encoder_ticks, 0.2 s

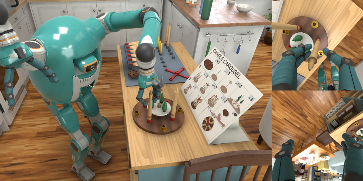R joints 97 127 -39 124 121 -93 -57, 334 -387 339, 34 0 -94, 0 100 0, 126, tips 0 -75 146, 12 74 147, -12 74 147. L joints 128 30 -94 73 -72 82 -42, 544 -24 149, 8 7 -99, -30 -95 -9, 28, tips 0 22 145, 12 -22 147, -12 -22 147. Torso joints 427. Base. Camera 901 -633 728, -46 66 -60, 82 58 1
3146,3495,1603,3461,3430,994,1399,126,0,-75,146,12,74,147,-12,74,147,3503,2393,976,2875,1228,2983,1575,28,0,22,145,12,-22,147,-12,-22,147,427,0,0,2048

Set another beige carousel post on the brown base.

3146,3495,1603,3462,3430,994,1399,126,0,-75,146,12,74,147,-12,74,147,3515,2396,984,2867,1236,3000,1569,28,0,22,145,12,-22,147,-12,-22,146,427,0,0,2048
